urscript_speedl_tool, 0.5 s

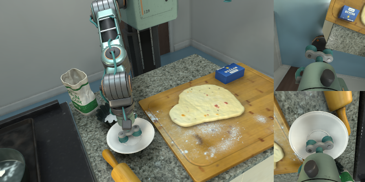R -96 504 464, 1 100 -4, -90 0 -44, 0. L 370 286 980, 0 100 0, -90 0 -44, 40. Camera 558, -9 58 81, 99 15 0

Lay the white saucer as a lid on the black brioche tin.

speedl(in_tool([-0.002, 0.000, 0.024, 0.00, 0.00, 0.00]), a=5) # right
rq_move(255) # right
speedl(in_tool([0.000, 0.000, 0.000, 0.00, 0.00, 0.00]), a=5) # left
rq_move(0) # left
